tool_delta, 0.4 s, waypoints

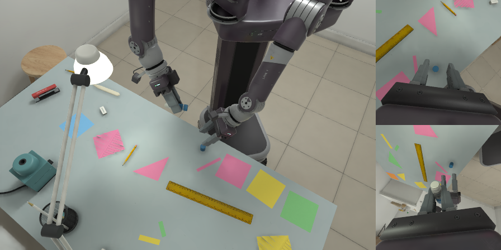R -34 655 487, 41 81 -41, 16 38 91, 18. L 64 799 459, -60 79 -9, -16 -1 99, 45. Camera 895, 0 84 54, 100 0 0

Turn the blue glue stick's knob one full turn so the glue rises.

R500500500500500500482 L547506457487547514500
